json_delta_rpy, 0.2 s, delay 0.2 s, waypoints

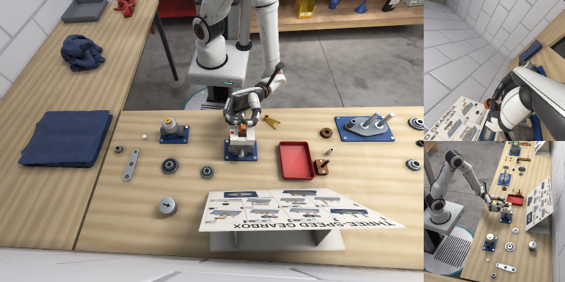R 548 210 160, 99 11 0, 11 -99 10, 0, tips 25 53 155, 26 78 157, 9 62 105, -14 57 93, -31 55 85. Camera 921 226 721, -46 -16 -87, -19 98 -8

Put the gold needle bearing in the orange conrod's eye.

{"arm": {"position": {"x": 1.7, "y": 0.4, "z": 0.3}, "rotation": {"roll": -0.5, "pitch": 0.3, "yaw": 0.8}, "grip": 0.01, "thumb": {"thumb_x": 0.0, "thumb_y": 4.0, "thumb_z": 0.0}, "index": {"index_x": -0.2, "index_y": -3.9, "index_z": -0.1}, "middle": {"middle_x": -0.1, "middle_y": 0.3, "middle_z": -0.1}, "ring": {"ring_x": -0.1, "ring_y": 1.1, "ring_z": -1.6}, "little": {"little_x": 0.2, "little_y": 0.4, "little_z": -0.2}}}
